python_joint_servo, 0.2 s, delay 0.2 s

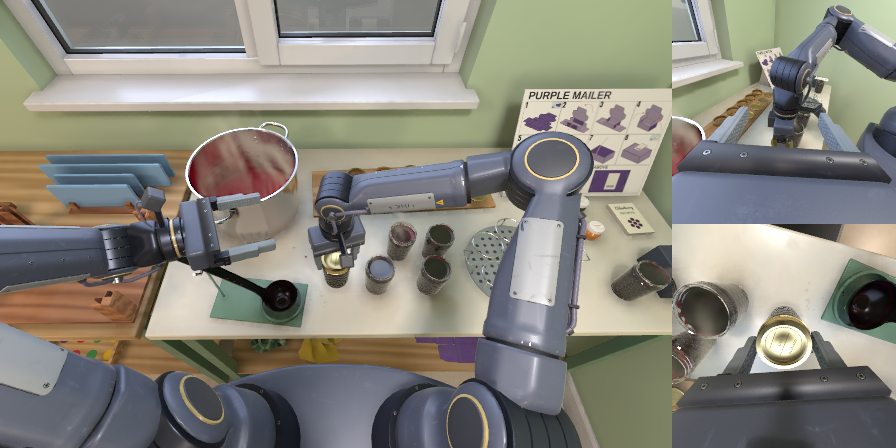R joints 8 64 52 103 109 -70 -117, 412 -1 99, 0 0 -100, -30 96 0, 73. L joints 40 13 16 131 70 67 33, 371 130 305, 36 -92 -15, -93 -36 0, 96. Torso joints 572. Base. Head 0 54. Camera 44 0 756, 58 0 -81, 0 -100 0
right.servo_j([0.135, 1.116, 0.910, 1.802, 1.896, -1.223, -2.041])
right.gripper.move(0.073)
left.servo_j([0.704, 0.221, 0.271, 2.292, 1.216, 1.165, 0.568])
left.gripper.move(0.096)
torso.move(0.572)
base.move(0.000, 0.000, 0.000)
head.move(-0.001, 0.951)

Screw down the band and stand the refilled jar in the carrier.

right.servo_j([0.080, 1.074, 0.809, 1.801, 1.950, -1.139, -1.297])
right.gripper.move(0.064)
left.servo_j([0.704, 0.219, 0.271, 2.290, 1.215, 1.166, 0.573])
torso.move(0.571)
head.move(0.002, 0.950)
